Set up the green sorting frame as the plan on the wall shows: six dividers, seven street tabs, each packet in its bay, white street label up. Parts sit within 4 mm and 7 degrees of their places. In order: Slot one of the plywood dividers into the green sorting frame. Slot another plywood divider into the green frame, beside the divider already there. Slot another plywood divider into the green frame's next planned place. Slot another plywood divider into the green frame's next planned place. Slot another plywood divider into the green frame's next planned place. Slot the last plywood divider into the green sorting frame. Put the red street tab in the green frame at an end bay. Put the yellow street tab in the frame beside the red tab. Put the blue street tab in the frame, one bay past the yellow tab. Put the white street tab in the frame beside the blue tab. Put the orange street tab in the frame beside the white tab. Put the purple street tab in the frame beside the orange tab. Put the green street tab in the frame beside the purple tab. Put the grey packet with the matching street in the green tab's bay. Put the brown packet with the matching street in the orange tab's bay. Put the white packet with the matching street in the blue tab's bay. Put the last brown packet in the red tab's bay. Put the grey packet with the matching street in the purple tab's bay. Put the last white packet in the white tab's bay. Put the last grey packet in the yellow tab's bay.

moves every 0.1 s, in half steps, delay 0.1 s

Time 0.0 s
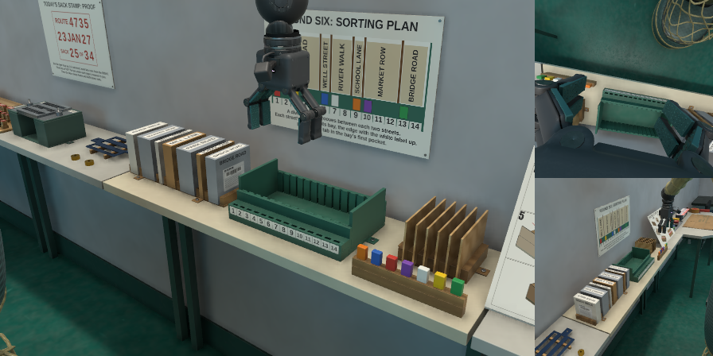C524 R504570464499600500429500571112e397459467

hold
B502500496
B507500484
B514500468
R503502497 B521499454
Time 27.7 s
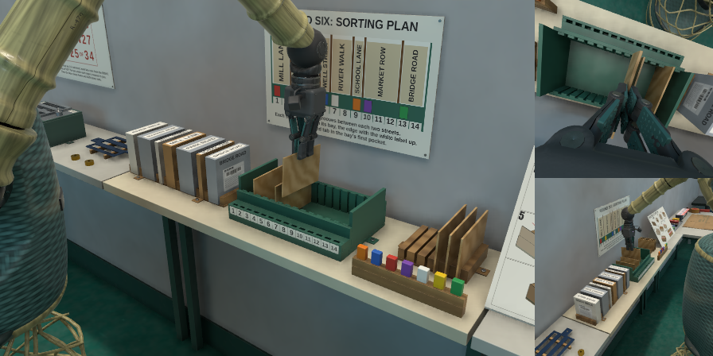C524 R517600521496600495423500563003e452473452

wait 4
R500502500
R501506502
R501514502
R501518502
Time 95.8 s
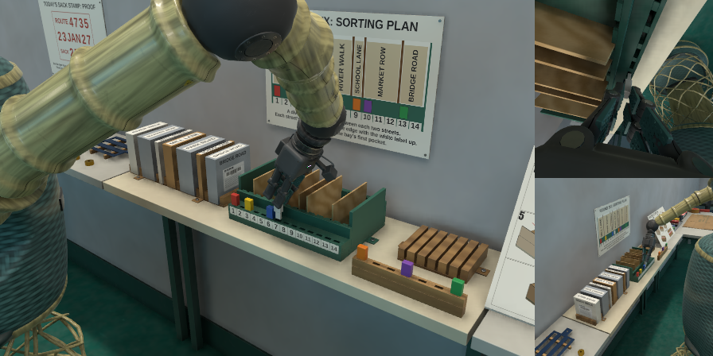C524 R501617498461587531437499422011e492507381

R499512503
R500510500
hold
hold
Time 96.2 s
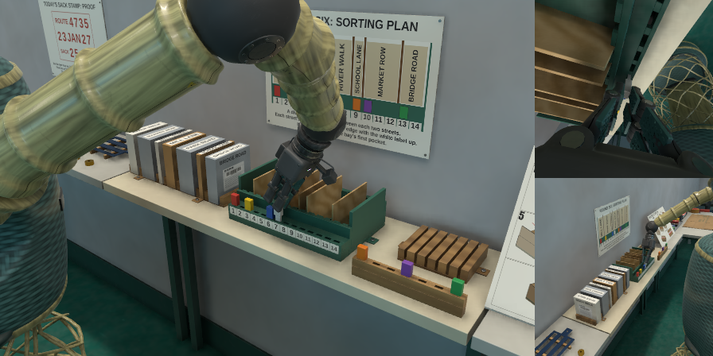C524 R501620498460587530437499422011e493508382

R500500500
hold
R500502500
R500506500
R500512500
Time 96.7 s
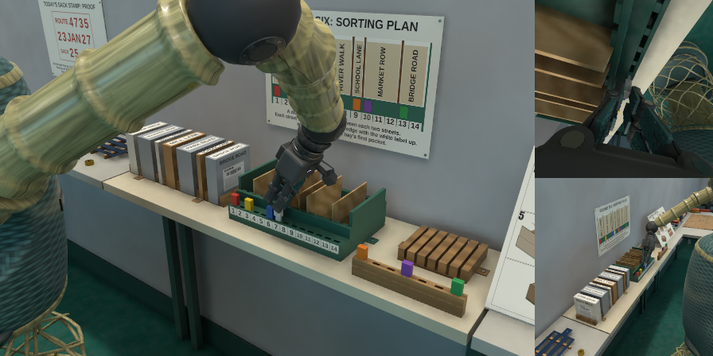C524 R501620498460587530437499422011e493508383

R500514500
R500510500500500500510
R500504500500500500507
hold
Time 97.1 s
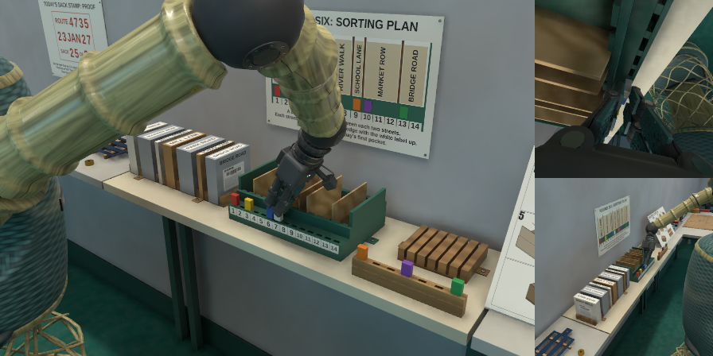C524 R501623498460586530437499422016e494510383

hold
R500496500
R500486500
R500476500
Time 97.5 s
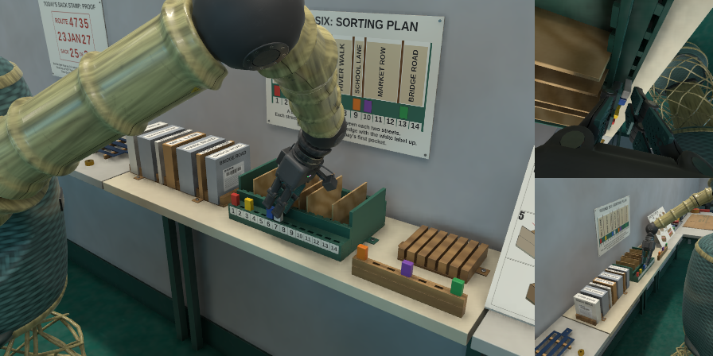C524 R501622498460587530437499422018e493509383

R502464499
R506460493
R524472475
R544486456
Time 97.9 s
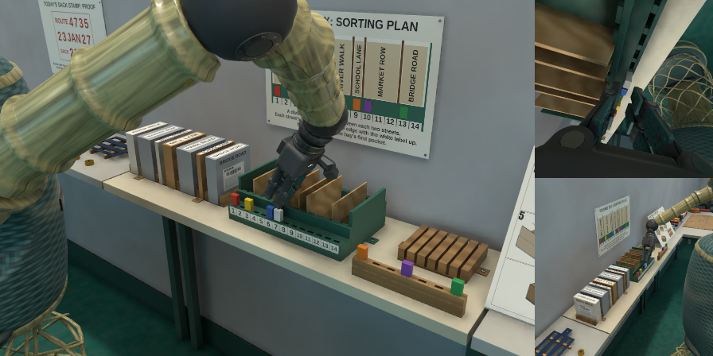C524 R503615497460587530437499422018e491506379

R563496437
R573498424500500500500
R577500418
R577500420
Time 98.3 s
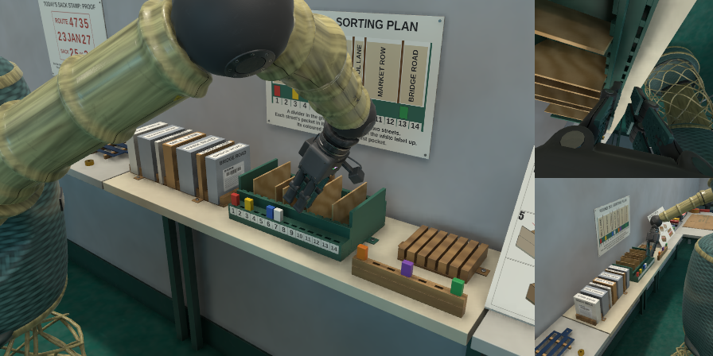C524 R517614482460586531437499422018e490511367

R579502420
R578500422
R570502428499502498500
R557504439
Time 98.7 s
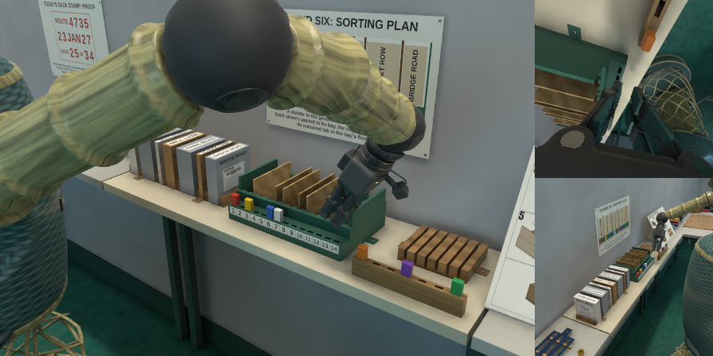C524 R534614465460586531437499422018e490516359

R538510461
R519516483
R507512495
hold
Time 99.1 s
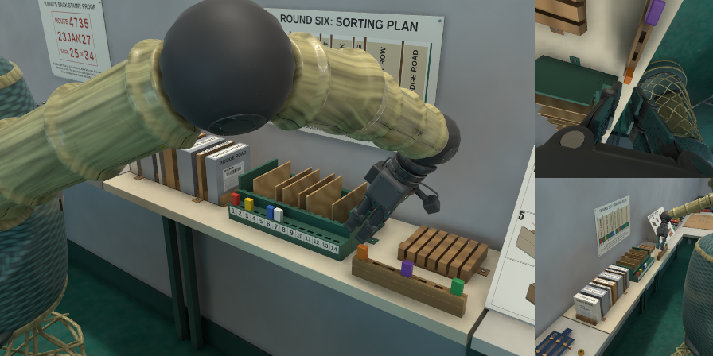C524 R541616457461586531437499423018e490519357

hold
hold
hold
hold
hold
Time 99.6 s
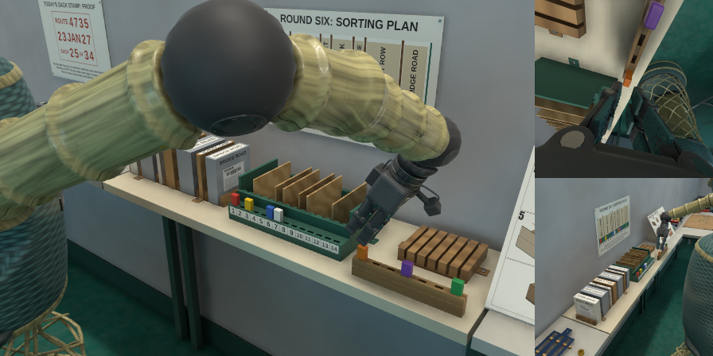C524 R541616457461587531437499423018e490519357

R499512503
R499522503
R501528502
R500526500
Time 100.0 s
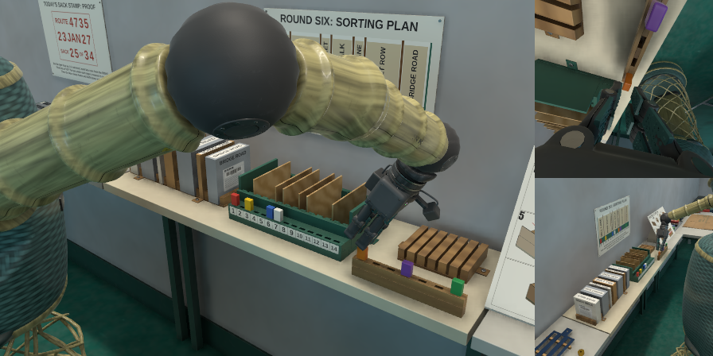C524 R541620457461587531437499423018e491520358

R498516501
hold
hold
R500500500500500500482
R500500500
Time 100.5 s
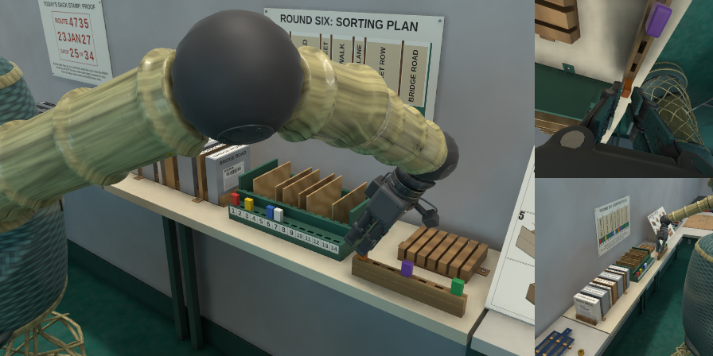C524 R541623457461587531437499423018e492521358

hold
hold
R498494501
R498484501
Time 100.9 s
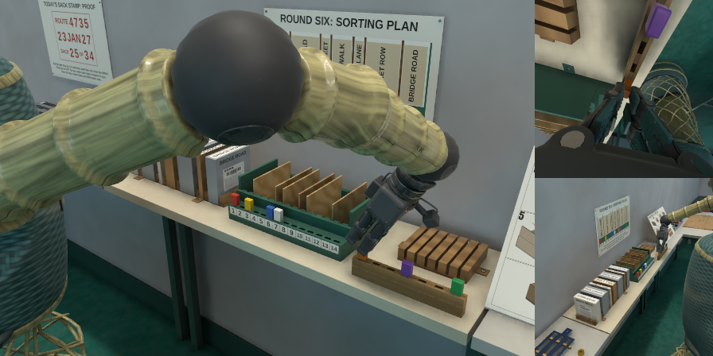C524 R541623457461587531437499423011e492521358

R500474500
R501470502
R493472509e496494495
R482482520e498494501
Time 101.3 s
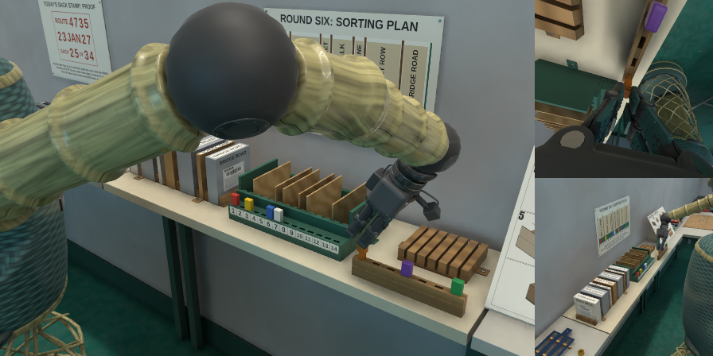C524 R541617457461587531437499423011e490519357

R467492535
R452496552
R439498567
R434500571
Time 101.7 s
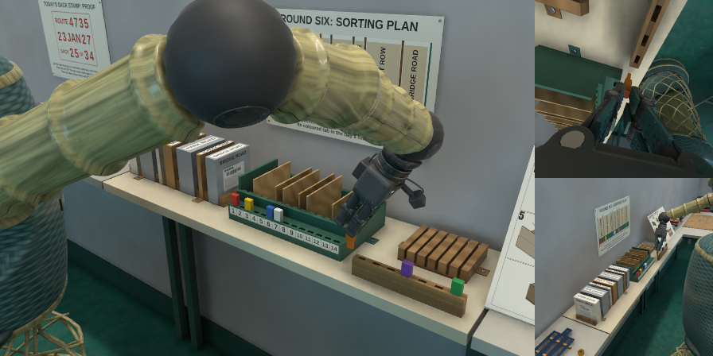C524 R533616467461587531437499423011e490515362

R431500574
R431498574
R434498571
R443500561
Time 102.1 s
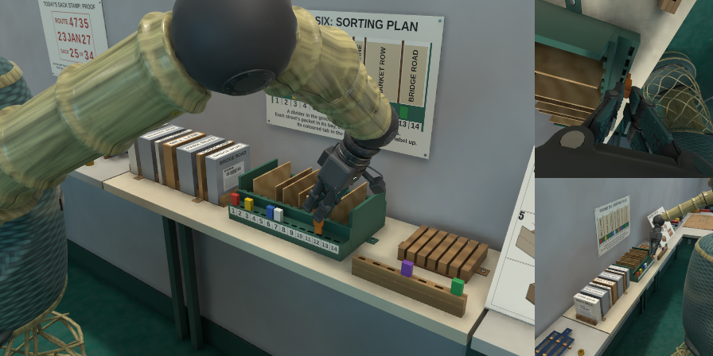C524 R520616481461587531437499423011e491511369

R457502544
R475506528
R488504514
R495502504
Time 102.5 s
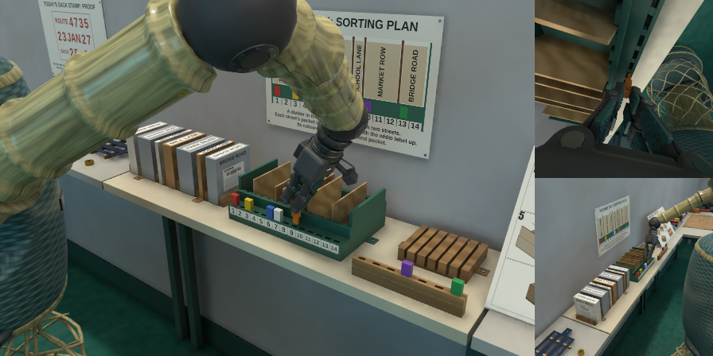C524 R510617491461587531437499423011e492509376

R498500501
hold
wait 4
R502502499
R502506499500498500500
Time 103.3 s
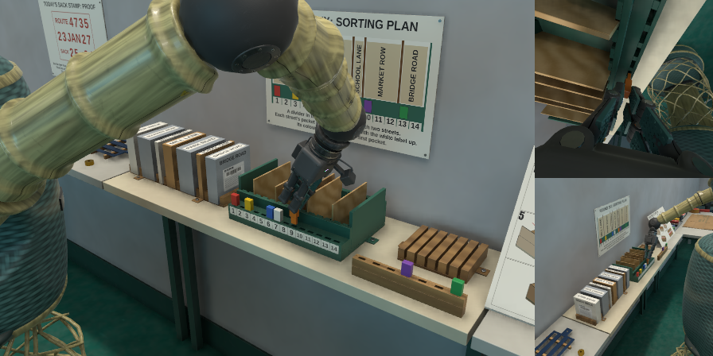C524 R510617491461587531437499423011e492509376

R498508501
R496510502
R496510502
R500510500
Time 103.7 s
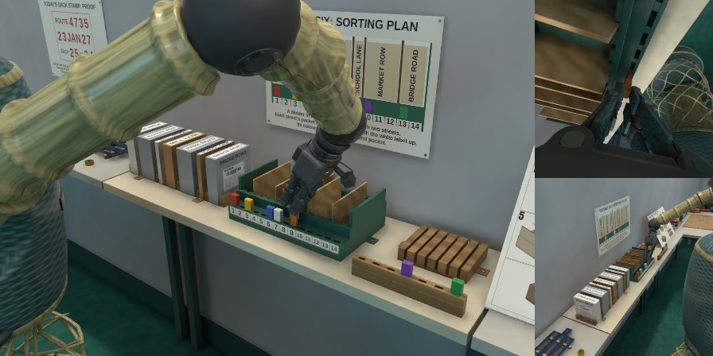C524 R510619491461587531437499422011e493510377

hold
R500502500
hold
hold
R500506500
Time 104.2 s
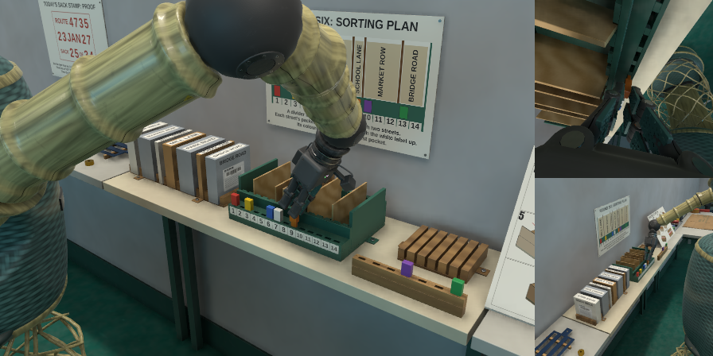C524 R510620491461587531437499422011e493510377

R500514500
R500514500
R500510500500500500510
R500504500500500500507
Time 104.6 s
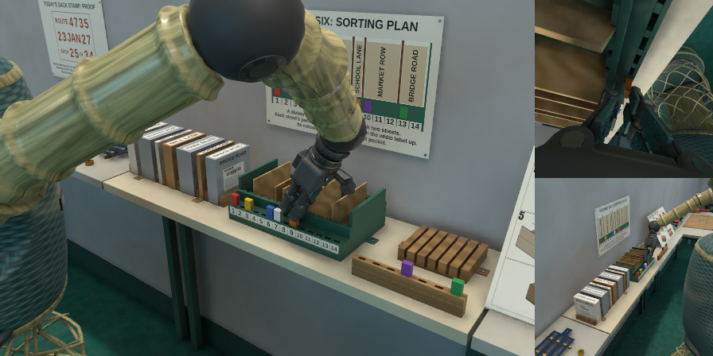C524 R510622491460586531437499422011e494512377

hold
hold
R499496503
R499486503
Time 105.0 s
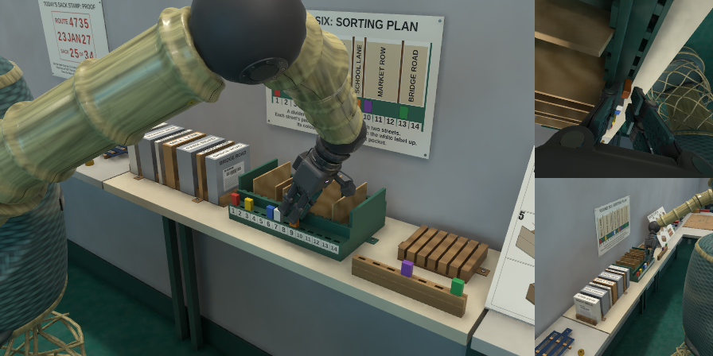C524 R510623491460586531437499422018e494512377

R500476500
R501464497
R508460492
R525472477
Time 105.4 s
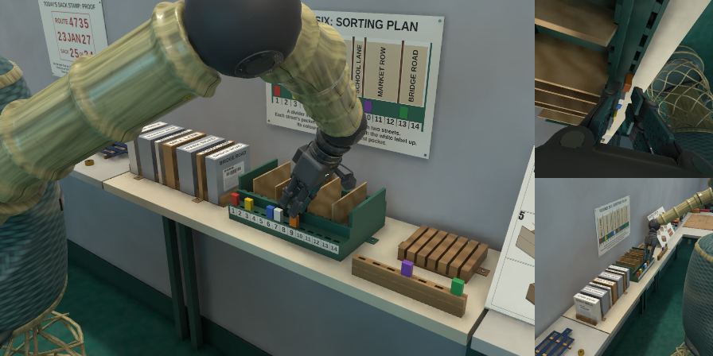C524 R510617491461587531437499422018e492509375

R545486457
R563494437
R575498426
R580500421
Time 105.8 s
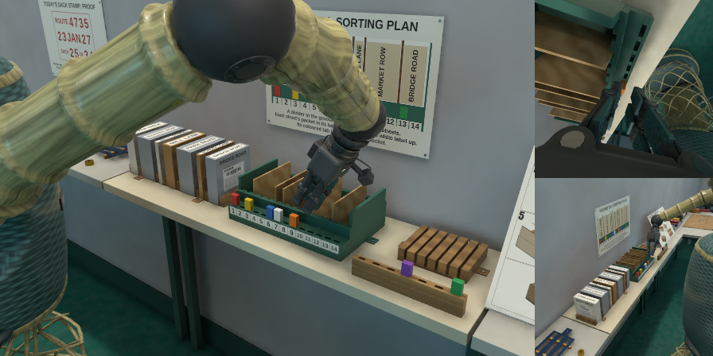C524 R521614480460586531437499422018e491512367

R579500424
R580500421e501528465
R580502421e502530469
R580502421e503528477
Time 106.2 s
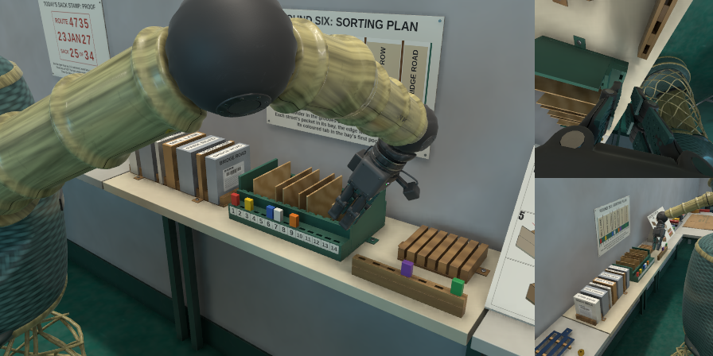C524 R539614463460586531437499422018e491518359

R577500425e504524483
R569502432
R561506442
R539512462
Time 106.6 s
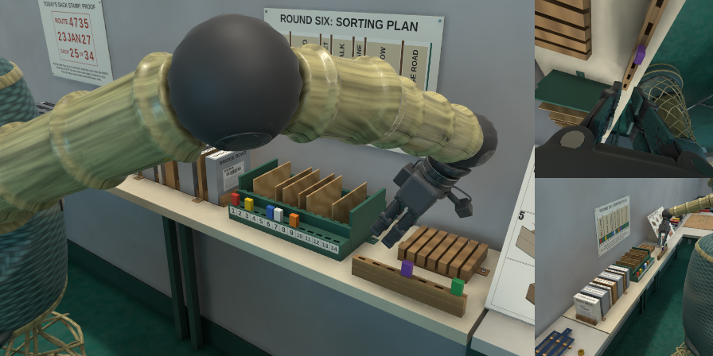C524 R553614448460586531437499422018e491522356

R520516481
R507512495
hold
hold
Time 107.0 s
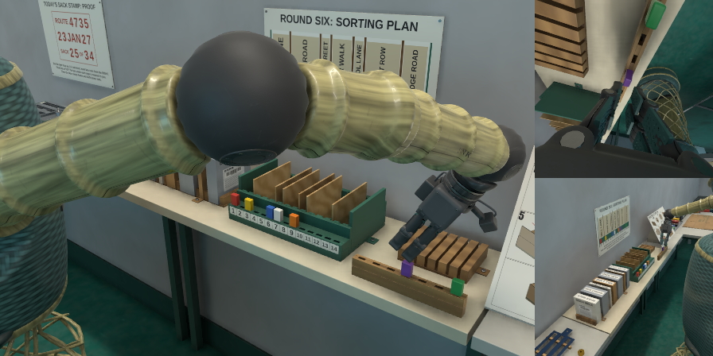C524 R559617443460586531437499422018e493525356

hold
hold
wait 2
R498510501
R498522501
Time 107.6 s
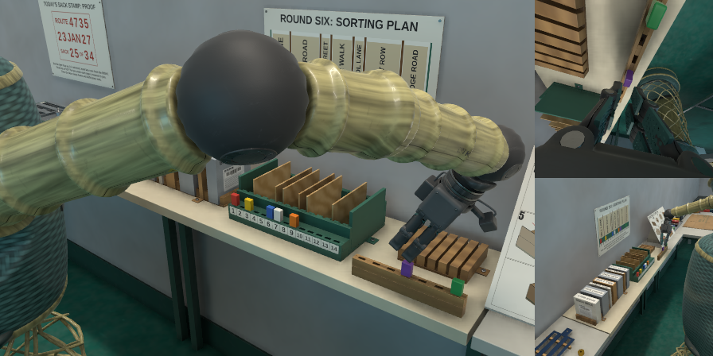C524 R559617443460586531437499422018e493525356

R500528500
R500526500
R498516501
hold
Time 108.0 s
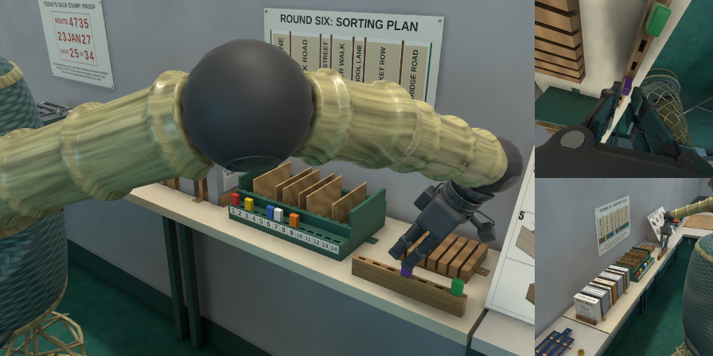C524 R559623443460586531437499422018e494528356

hold
R501498502499502498482
hold
R498498501500500500500
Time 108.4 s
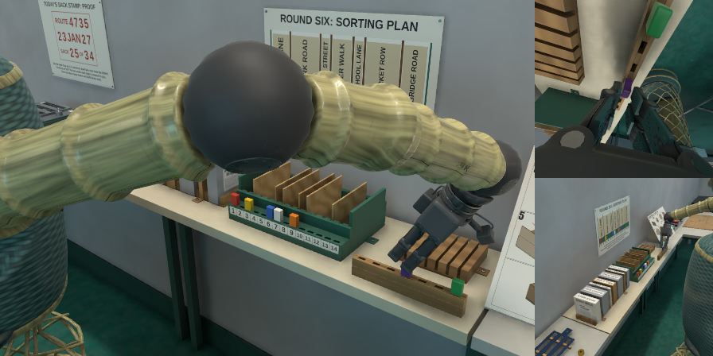C524 R559623443461587531437499423012e494527356

hold
R498498501
R498488501
R498476501
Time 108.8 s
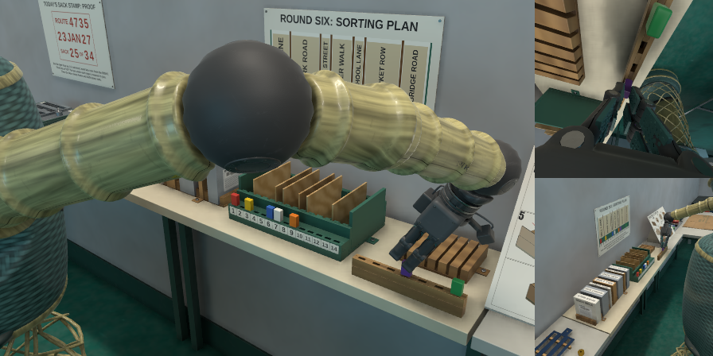C524 R559622443461587531437499423011e494527356

R498470501
R495470504
R484478518
R470488532
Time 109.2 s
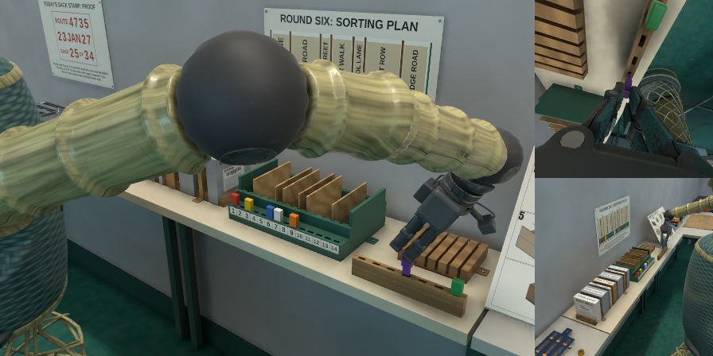C524 R559616443461587531437499423011e492524356

R451496549
R435498564
R427498574e496482512
R424498577
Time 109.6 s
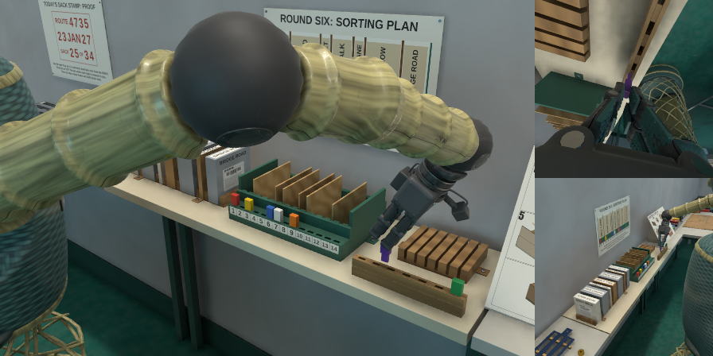C524 R547616455461587531437499423011e491520358

R422500578
R420498579
R422498578
R424498577
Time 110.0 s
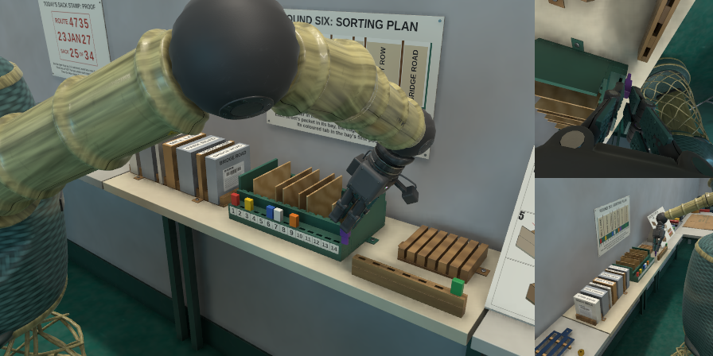C524 R530616472461587531437499422011e491514365

R430500570
R439500558
R458504539
R479506522
